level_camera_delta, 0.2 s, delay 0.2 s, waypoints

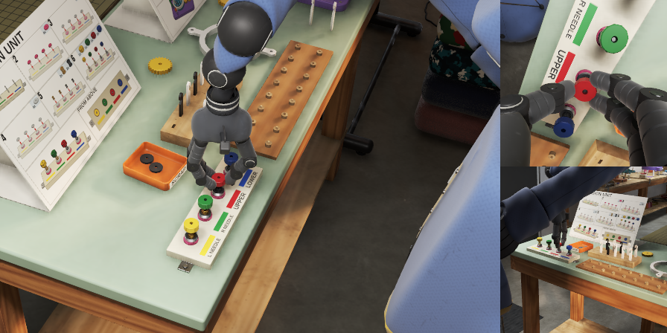R 6 1141 1162, 0 100 0, -100 0 -3, 15, tips 0 -21 177, 15 16 177, -15 17 178. Base. Camera 2071, 4 69 72, 100 -6 0

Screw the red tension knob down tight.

R499500500500499500499t500499500i500501500m500501500 B500500500
